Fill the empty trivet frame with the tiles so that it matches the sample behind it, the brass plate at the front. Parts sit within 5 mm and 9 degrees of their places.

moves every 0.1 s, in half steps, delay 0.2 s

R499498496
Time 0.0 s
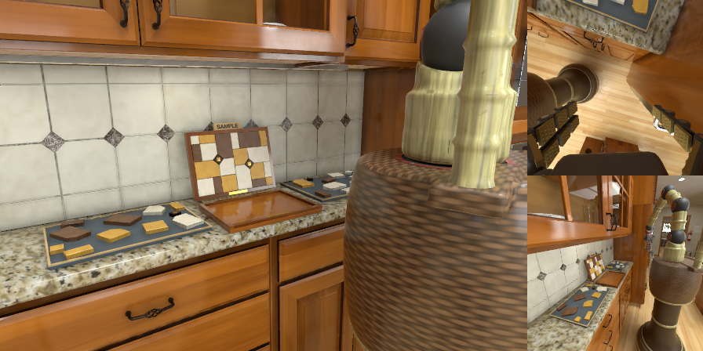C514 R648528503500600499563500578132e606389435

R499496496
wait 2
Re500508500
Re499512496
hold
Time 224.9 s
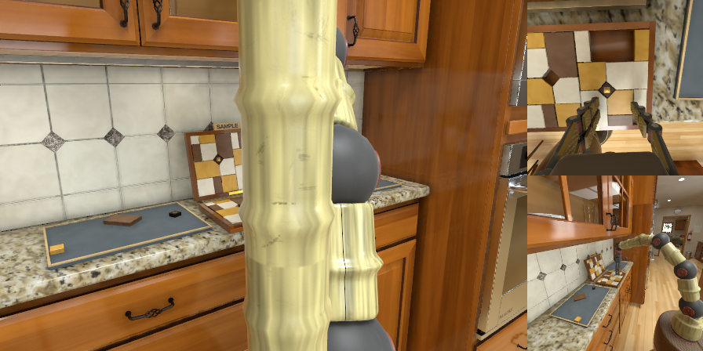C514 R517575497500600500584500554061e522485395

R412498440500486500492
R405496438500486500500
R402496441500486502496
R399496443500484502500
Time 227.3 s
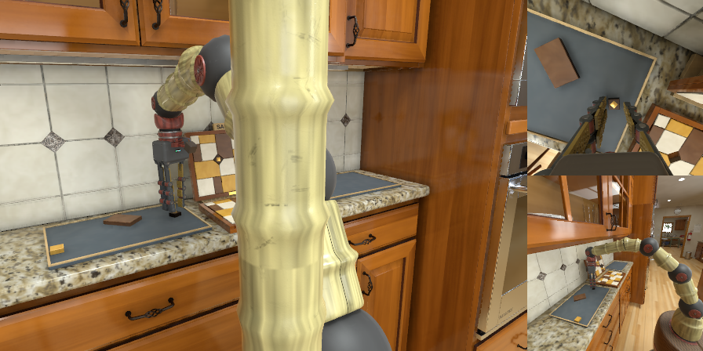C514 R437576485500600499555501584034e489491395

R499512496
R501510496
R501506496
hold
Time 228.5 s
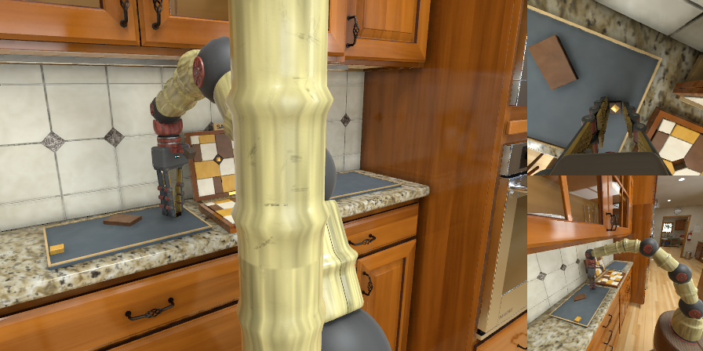C514 R436580484500600500554500584025e489492395

R501486498
R503474495500500500495
R508466492500498500500
R516464488500496500500
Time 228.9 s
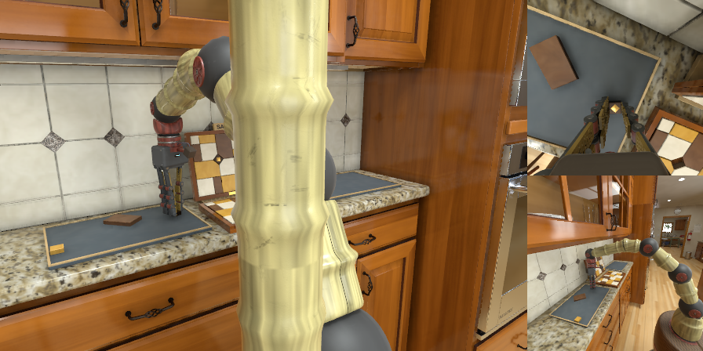C514 R436579484500600500554500584024e489491395

R530474481500494500500
R546484475500490500500
R567492472500486500500
R584494474500484500500
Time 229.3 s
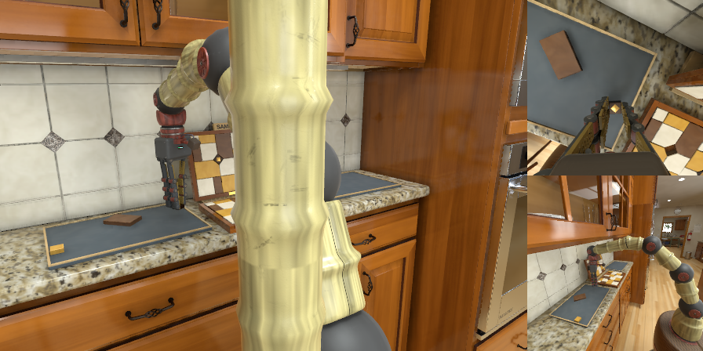C514 R440573482500600500551500586024e491488392

R594496490500482500500
R597494510500482498500
R590498535500482498500
R582500553500482498500
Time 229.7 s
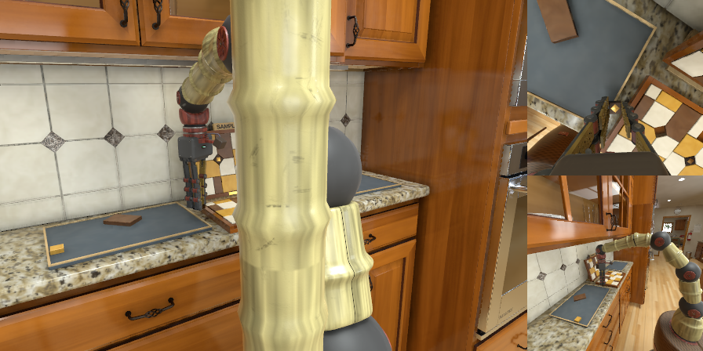C514 R457573479499600500541500591024e500483385

R573500557501482498500
R565498551501484498500
R555496534502488500500
R546496522502490500500
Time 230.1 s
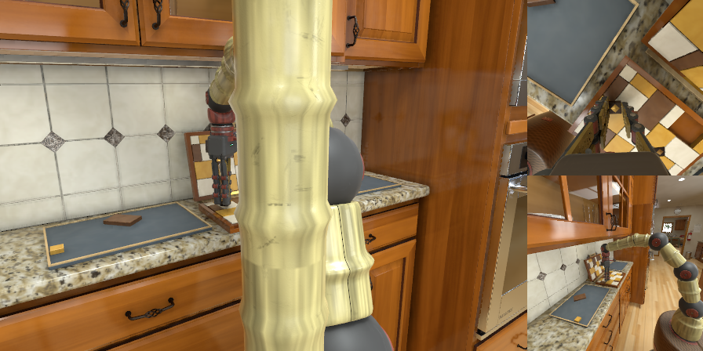C514 R473573489499600499529501596024e505484390

R533498511
R519500504502496500500
hold
hold
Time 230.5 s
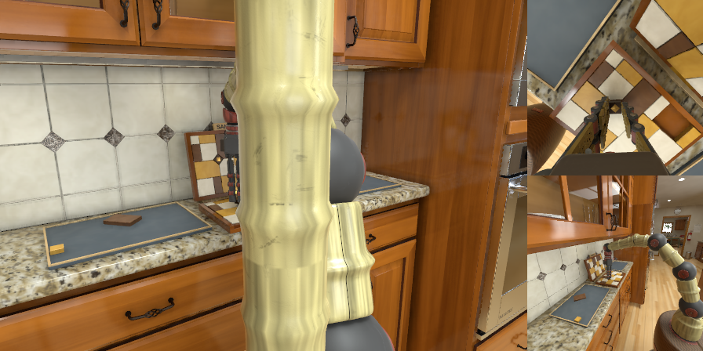C514 R482573494500600500523500597024e508485393

hold
R501500498
R501504498
R501506498
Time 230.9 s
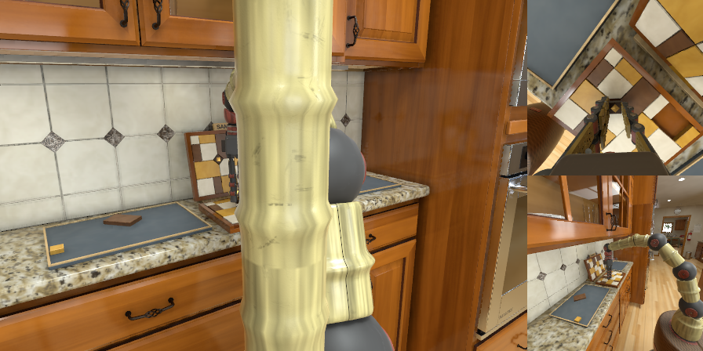C514 R482574494500600500523500597024e509485393

R499506496500500498500
R499508496
R499508496
R501506498
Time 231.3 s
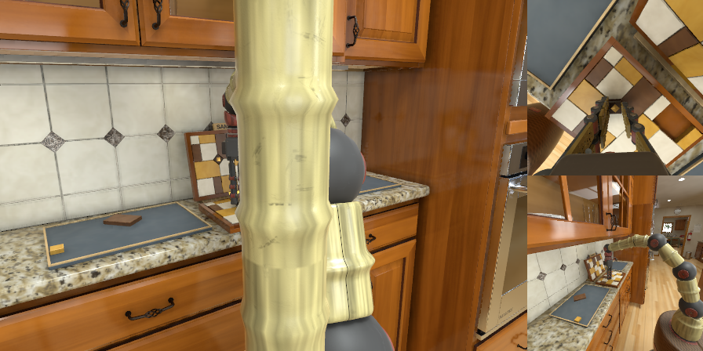C514 R483576494500600500523500597024e509486394

hold
hold
hold
R500496498500500500510
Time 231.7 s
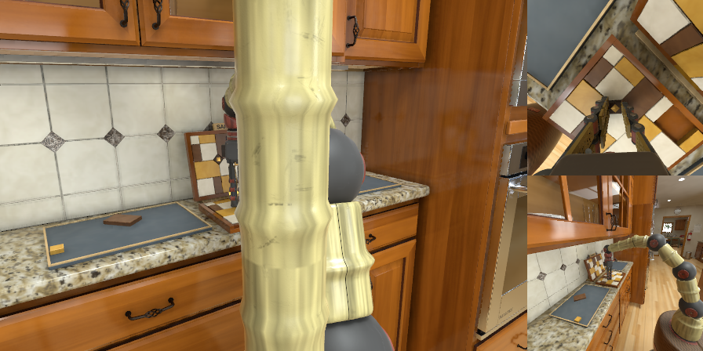C514 R483577494500600500523500597024e508486394

R500496498500500500507
hold
hold
hold
hold
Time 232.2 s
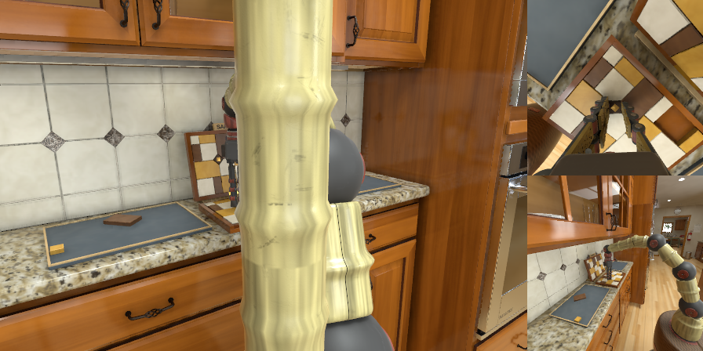C514 R483577494500600500523500597028e508486394

R501494496
R501488496
R497484495
R488484494
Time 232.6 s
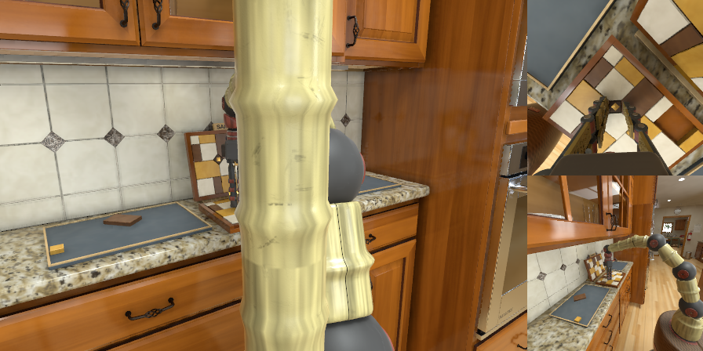C514 R483577494500600500523500597031e508486394

R473488488500500500504
R456490479
R440490463500500502508
R428492447
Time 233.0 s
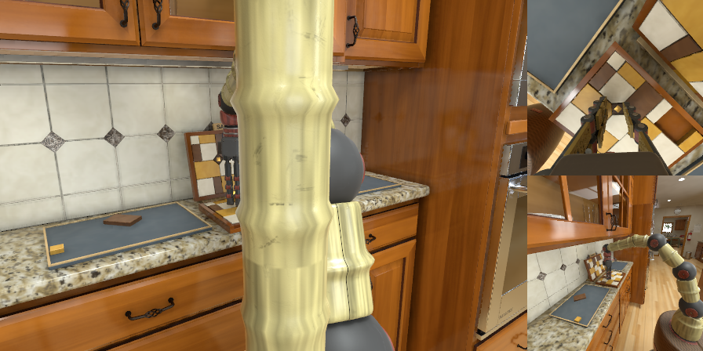C514 R479575493500600500523500597031e508486394

R421494434500500500507
R419496426
R419496424500500500505
R419496424
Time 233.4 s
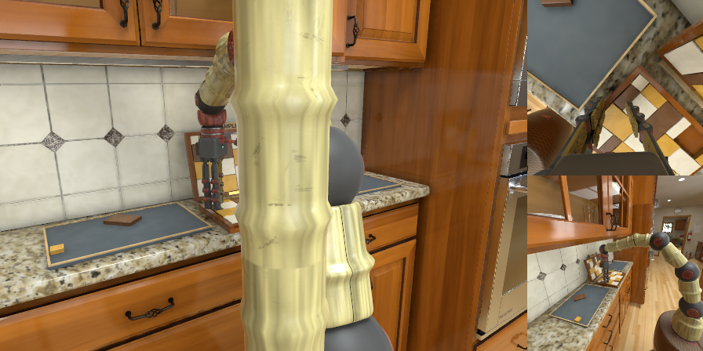C514 R464574482501600500523500597043e503483388

R414494430499500502505
R408496441
R400498458499500502505
R394498475
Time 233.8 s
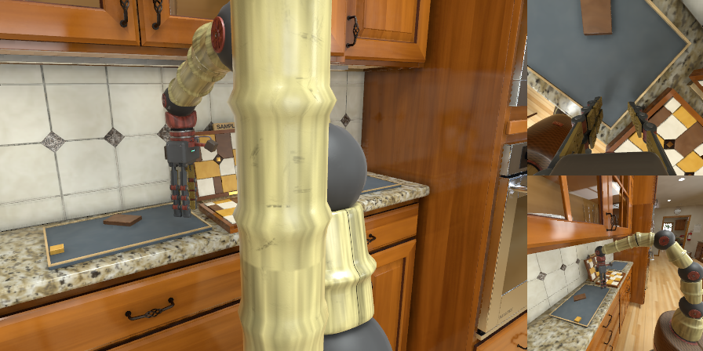C514 R447574468500600500523500597051e499481380

R392498496500500500505
R394498514
R401498525499500502506
R411498531
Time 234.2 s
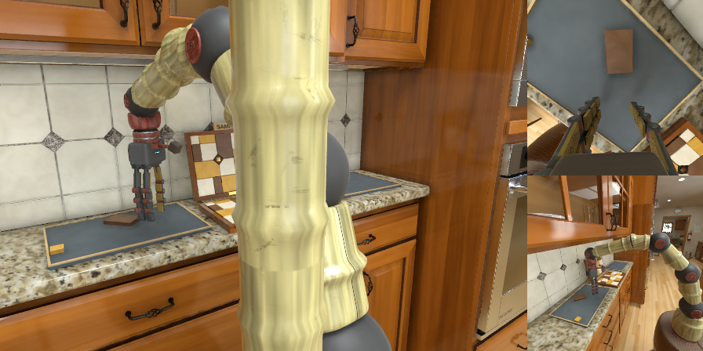C514 R425574465501600500523500597060e489484381

R427500531500500502500
R443504528
R460504522
R476504514
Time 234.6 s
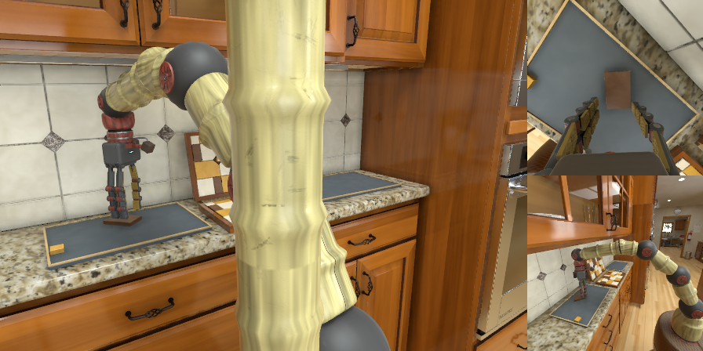C514 R408575471501600499523500597065e477494390

R489502507
hold
hold
hold
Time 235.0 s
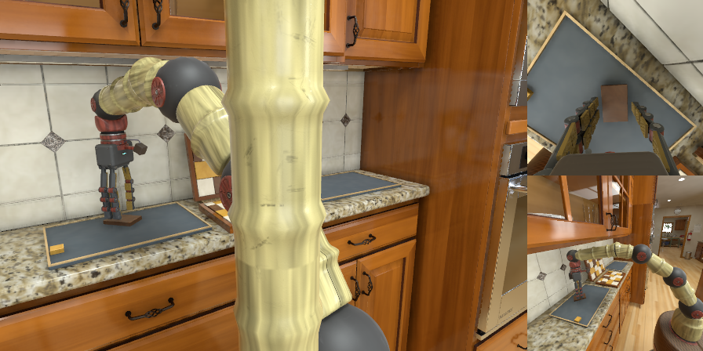C514 R403576474500600500523500597065e472499394

hold
hold
R504498499
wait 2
R502496500
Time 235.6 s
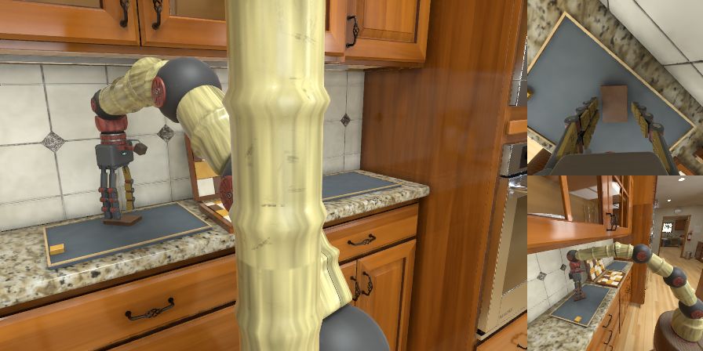C514 R403576474500600500523500597065e472499394

hold
hold
R499502496
R499506496
R499512496
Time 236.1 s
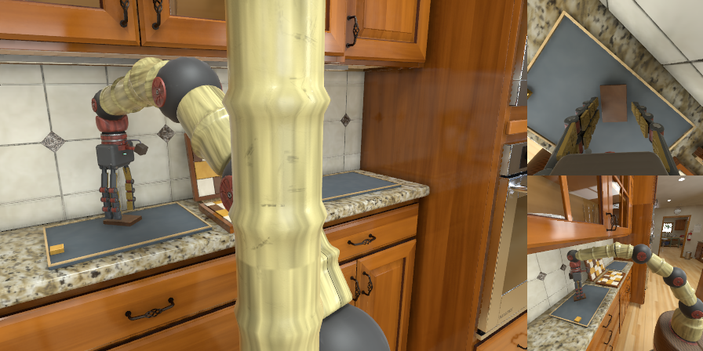C514 R403576474500600500523500597065e472499395

R501512498
R501510498
R501506498
hold
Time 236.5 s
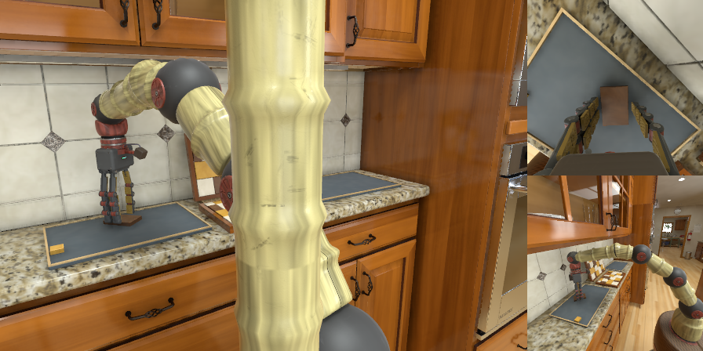C514 R403579474500600500523500597065e472499395

hold
R501496498500500500487
hold
hold
hold
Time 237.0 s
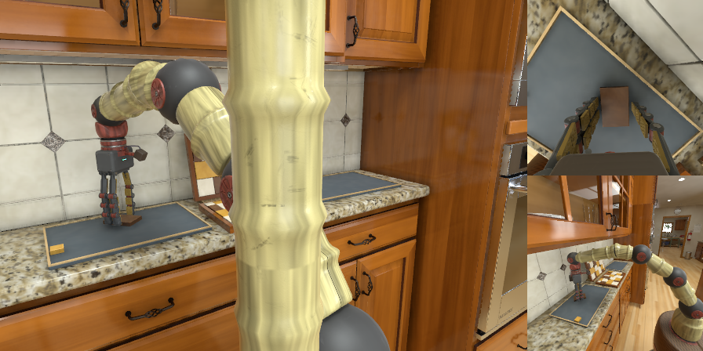C514 R403580474500600500523500597065e472499395

hold
hold
R504498499500500500495
hold
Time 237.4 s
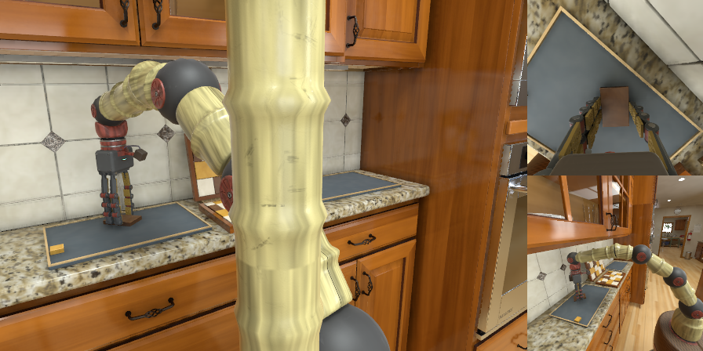C514 R403580473500600500523500597054e472499395

R502496500
R501486498
R501474496
R504464489500498502500
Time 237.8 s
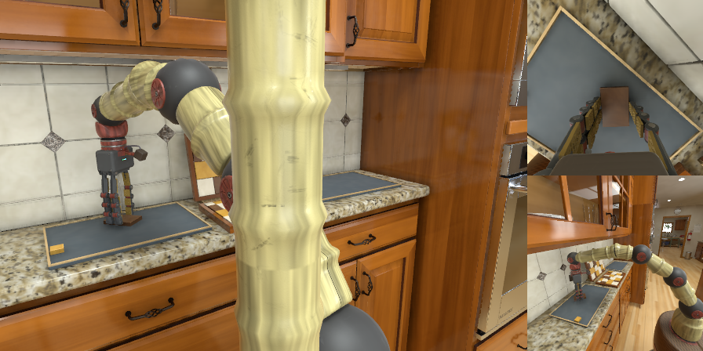C514 R403580474500600500523500597054e472499395

R508464480500496502500
R513472460500494500500
R519484442500492500500
R534492424500488500500
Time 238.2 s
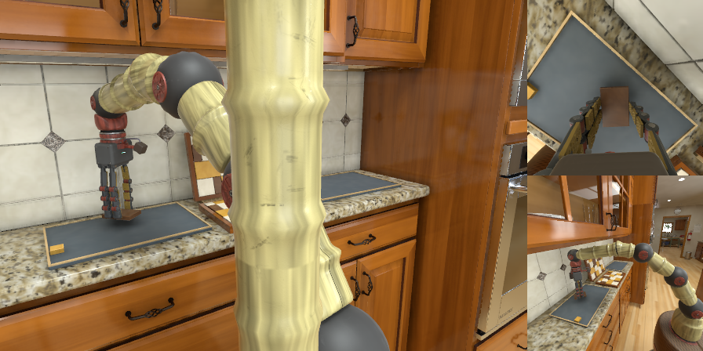C514 R403574471500600500521500598054e473497393

R550494416500484500500
R573494426500482498500
R591496450500482498500
R603498493498482499500
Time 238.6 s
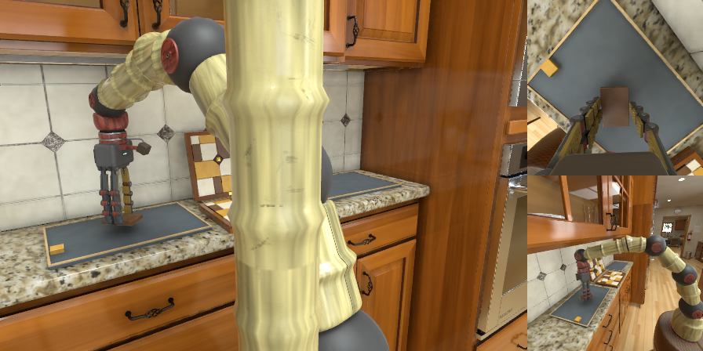C514 R411573456499600501512499599054e481487381

R607498527498482499500
R601496555498482499500
R595498566500482498500
R589496576502482500500
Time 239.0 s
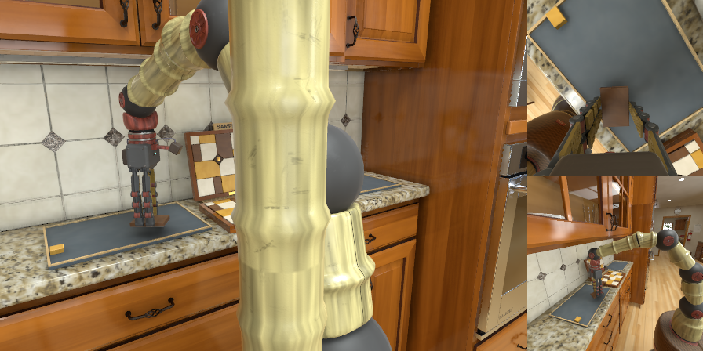C514 R431573455500600500499500600054e493480374

R586496579502482500500
R584494581502482500500
R581496582501482498500
R579496582501482498500
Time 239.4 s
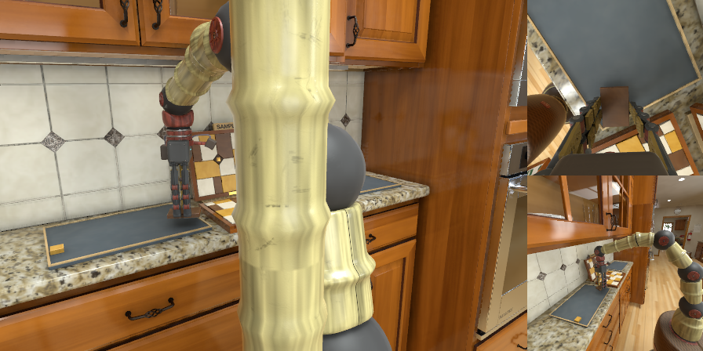C514 R449573470499600499486501599054e498481380

R577496583501482498500
R577496583502482500500
R577496583502482500500
R579496582502482500500
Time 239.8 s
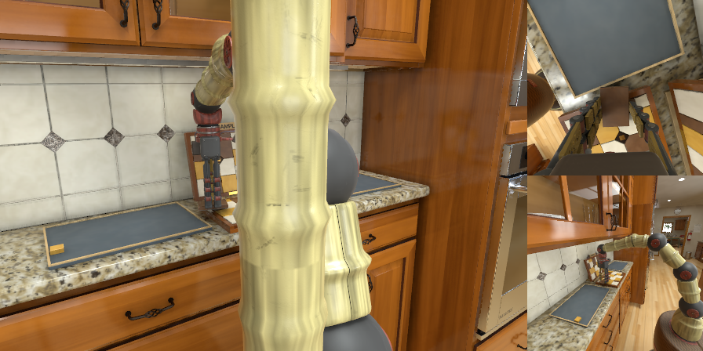C514 R465573488500600499473501596054e502485390

R578496580502482500500
R580494578502482500500
R579496576502482500500
R577496568502484500500
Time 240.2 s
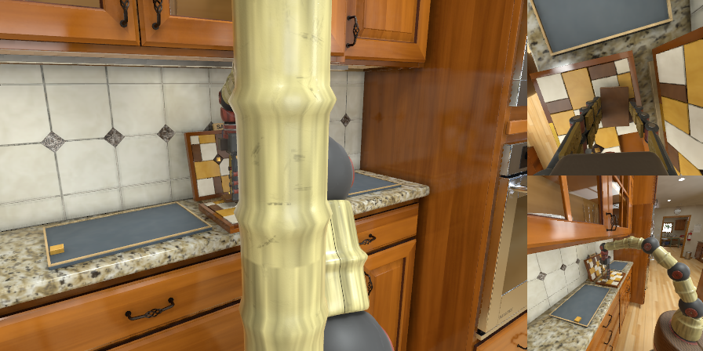C514 R481573505500600499461501592054e506491402

R573496557502486500500
R561494543502488500500
R548494530502490500500
R531496518502494500500
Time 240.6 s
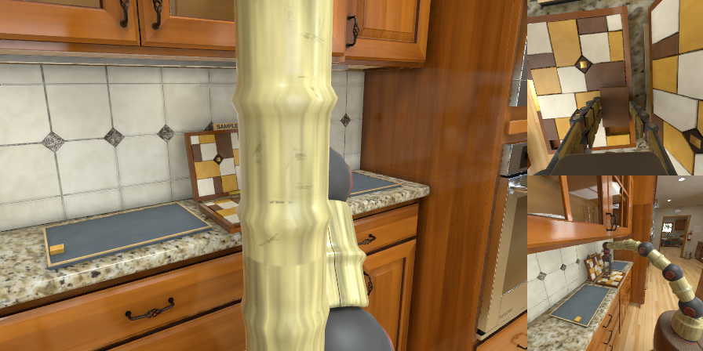C514 R496573519500600499451501587054e511500414

R520498508501496498500
R508498500
hold
hold
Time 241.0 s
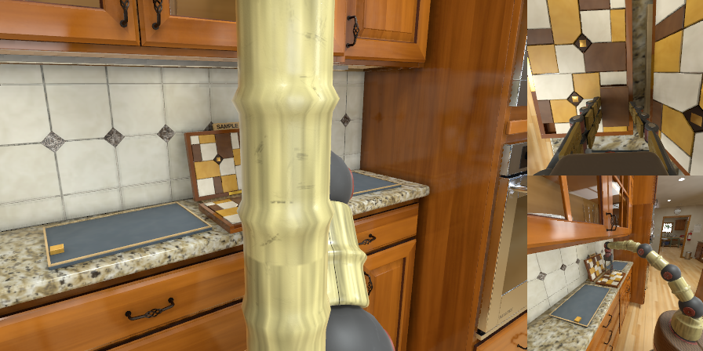C514 R502574523500600500447500585054e514503418

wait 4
R499494494
hold
hold
hold
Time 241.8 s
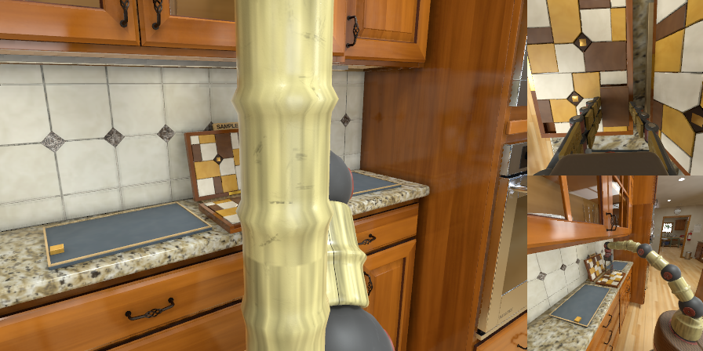C514 R502574523500600500447501585054e514503418

R501500496
R501502496
R501504496
R499504496
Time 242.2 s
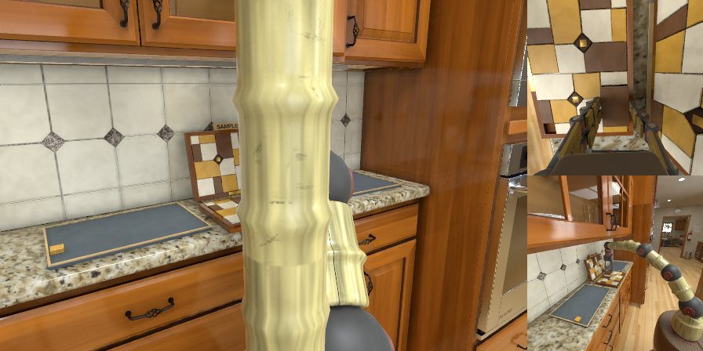C514 R502574522500600500447501585054e514503418

R499506496
R500508498
R501504498
R501502496
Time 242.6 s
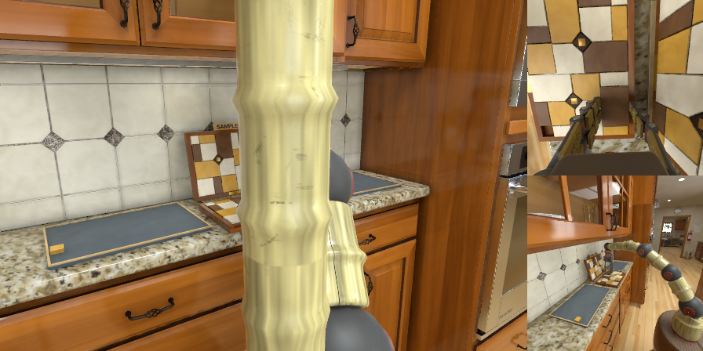C514 R502576522500600500447501585054e514503418

R501496496
hold
hold
hold
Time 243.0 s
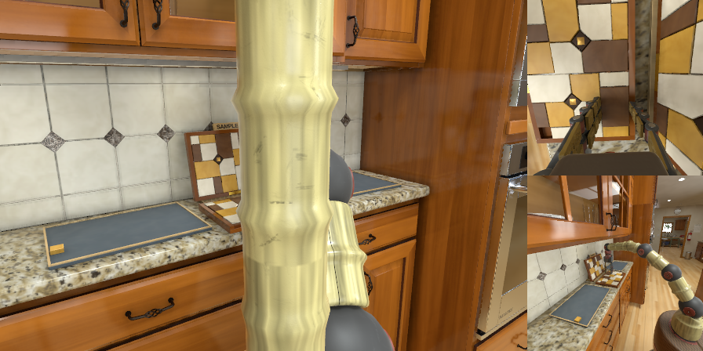C514 R502577522500600500447500585054e514503418

R501496496500500502510
R501496496500500502507
hold
hold
R500496498
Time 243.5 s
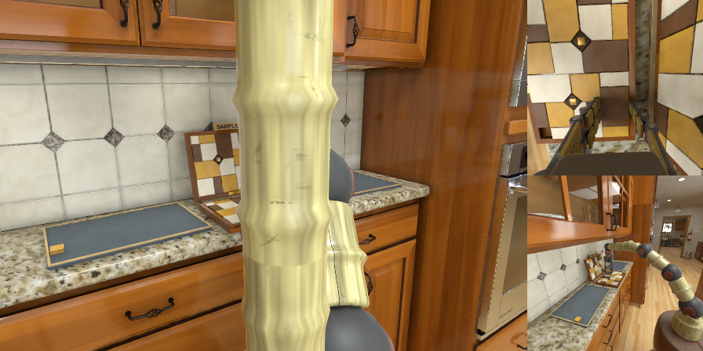C514 R502577522500600500447500585056e514503417

hold
hold
R501490496
R499486494
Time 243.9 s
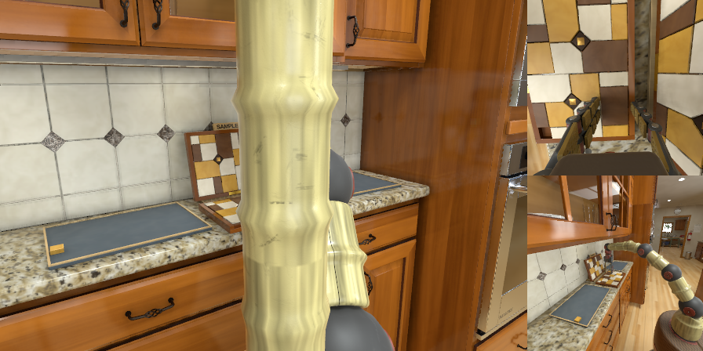C514 R502577522500600500447500585061e514503418

R494482491
R484486485500500500497
R471488472
R456490459500500500496
